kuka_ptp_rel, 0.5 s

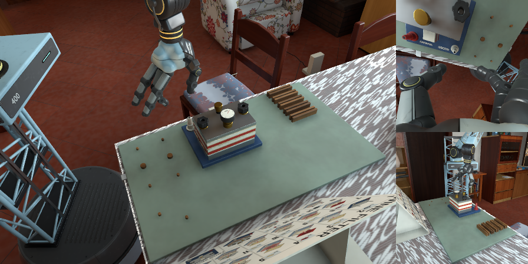R joints -49 43 -55 121 47 45 105, 591 43 189, -5 -5 -100, -78 -63 7, 70, tips 0 -48 176, 30 124 157, 0 45 178, -30 124 157. Torso joints 547. Base. Camera 719 -607 709, -9 68 -73, 100 3 -9

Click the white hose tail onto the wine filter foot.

PTP_REL {A1 -6.39, A2 -6.14, A3 -7.71, A4 1.54, A5 -6.83, A6 4.23, A7 3.95}
GRIP(113.4)
SET_thumb({thumb_x 0.0, thumb_y -18.1, thumb_z 0.2})
SET_middle({middle_x 0.0, middle_y 17.8, middle_z 0.2})
